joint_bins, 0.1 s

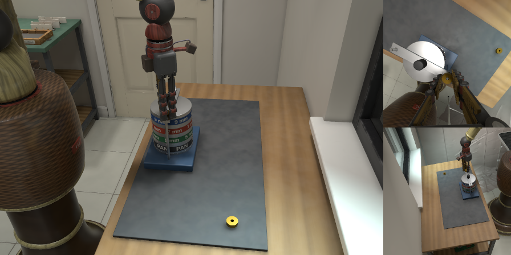R joints 3 9 26 110 0 35 145, 506 -24 215, 0 0 -100, 52 -85 0, 27. Torso joints 295. Base. Camera 696 -813 709, -12 81 -57, 99 13 -3

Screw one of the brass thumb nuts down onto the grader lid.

128 128 128 128 128 128 132 78 128 128 128 128
